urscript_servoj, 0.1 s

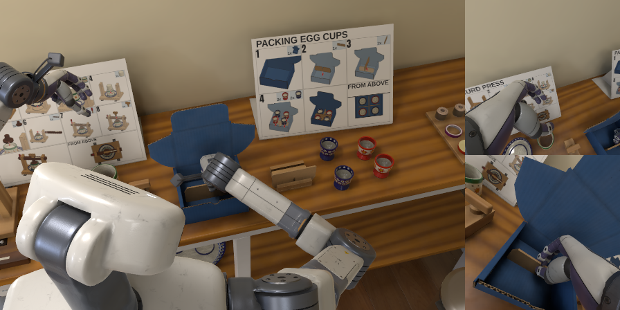R joints 41 31 -53 103 22 -73 46, 590 -111 55, 7 2 -100, 99 15 7, 0, tips 15 38 124, 24 52 125, 7 53 125, -10 43 56, -22 42 51. L joints 69 42 -46 96 60 -76 63, 657 169 314, 9 -49 -87, -98 -18 0, 50, tips 15 -14 125, 24 -79 126, 6 -79 125, -10 -40 66, -22 -40 60. Torso joints 682. Base. Camera -213 -158 1065, 67 -1 -74, -6 -100 -3
servoj([0.7088, 0.5443, -0.9224, 1.7939, 0.3887, -1.2729, 0.7988]) # right
rq_move(255) # right
set_thumb([0.015, 0.038, 0.124]) # right
set_index([0.024, 0.052, 0.125]) # right
set_middle([0.007, 0.053, 0.125]) # right
set_ring([-0.010, 0.043, 0.056]) # right
set_little([-0.022, 0.042, 0.051]) # right
servoj([1.2038, 0.7268, -0.8078, 1.6743, 1.0455, -1.3319, 1.0914]) # left
rq_move(123) # left
set_thumb([0.015, -0.014, 0.125]) # left
set_index([0.024, -0.079, 0.126]) # left
set_middle([0.006, -0.079, 0.125]) # left
set_ring([-0.010, -0.040, 0.066]) # left
set_little([-0.022, -0.040, 0.060]) # left
set_torso([0.682])
set_base([0.000, 0.000, 0.0000])

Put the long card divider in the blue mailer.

rq_move(246) # right
set_thumb([0.015, 0.035, 0.124]) # right
set_index([0.025, 0.055, 0.125]) # right
set_middle([0.007, 0.056, 0.125]) # right
set_ring([-0.010, 0.044, 0.055]) # right
set_little([-0.021, 0.042, 0.051]) # right
set_thumb([0.015, -0.014, 0.124]) # left
set_index([0.024, -0.078, 0.125]) # left
set_ring([-0.010, -0.040, 0.067]) # left
set_little([-0.021, -0.039, 0.060]) # left
set_base([0.000, 0.000, -0.0001])
